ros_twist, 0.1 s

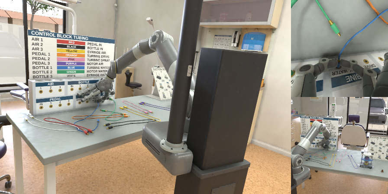R 782 217 888, 28 36 -89, -35 90 25, 5, tips 0 -17 159, 30 126 155, 0 11 161, -30 128 153. Base. Camera -573 540 1283, 86 -44 -24, -43 -90 10

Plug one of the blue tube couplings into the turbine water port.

twist: {linear: {x: 0.000, y: 0.000, z: 0.000}, angular: {x: 0.00, y: 0.00, z: 0.00}}
gripper: {position: 0.005}
thumb: {thumb_x: 0.000, thumb_y: -0.031, thumb_z: 0.010}
index: {index_x: 0.000, index_y: 0.000, index_z: 0.000}
middle: {middle_x: 0.000, middle_y: 0.049, middle_z: 0.020}
ring: {ring_x: 0.000, ring_y: 0.010, ring_z: 0.000}
cmd_vel: {linear: {x: 0.000, y: 0.000}, angular: {z: 0.00}}
